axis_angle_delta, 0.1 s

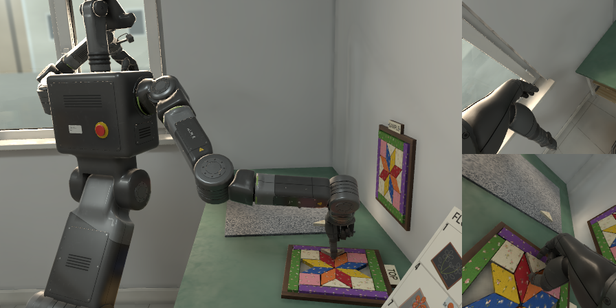R 18 -698 31, 0 0 -100, 98 18 0, 18, tips 15 23 125, 15 69 126, 7 44 71, -10 40 62, -21 39 56. L 386 199 479, 0 0 -100, -100 0 0, 96, tips 15 12 123, 21 -106 124, 4 -106 125, -13 -107 122, -28 -104 102. Base. Camera -929 -822 527, 89 39 -23, 39 -92 -4

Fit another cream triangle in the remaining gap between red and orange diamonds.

right position: -0.1 0.0 0.0; rotation: 0.31 0.15 -0.94 2.3; gripper: 0.3; thumb: 0.0 0.4 0.0; index: 0.0 -0.3 -0.1; middle: 0.0 0.0 0.0; ring: 0.0 0.0 0.0; little: 0.0 0.0 0.0
left position: 0.0 0.0 0.0
base: 0.0 0.0 0.0
